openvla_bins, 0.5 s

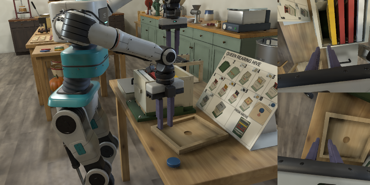R 98 117 971, 4 93 35, 90 -19 40, 30. L 169 -198 1301, 4 93 35, -96 13 -24, 27. Base. Camera 529, -4 -94 -35

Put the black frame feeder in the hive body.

128 128 128 128 128 128 60 151 106 219 128 128 128 53 128 128 128
